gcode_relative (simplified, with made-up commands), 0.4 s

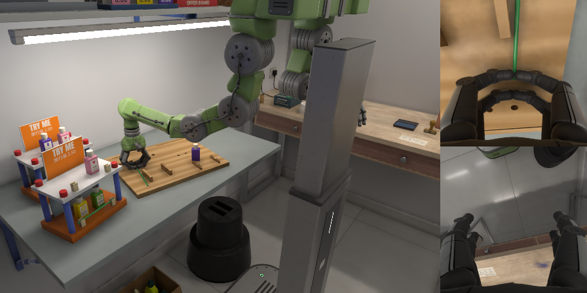R 10 -592 127, 0 0 -100, 97 -24 0, 126, tips 18 -74 147, 18 74 147, -18 74 147, -18 -74 147. L 550 284 17, 0 0 -100, 35 94 0, 0, tips 18 8 130, 18 -7 130, -18 -6 130, -18 6 130. Base. Camera -438 958 677, 57 -70 -44, -77 -64 2

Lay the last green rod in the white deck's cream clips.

T1 G91 G1 X0.4 Y0.1 Z0.1
T2 G91 G1 X31.7 Y-3.1 Z0.2 A0.0 B0.0 C0.0 S0.2
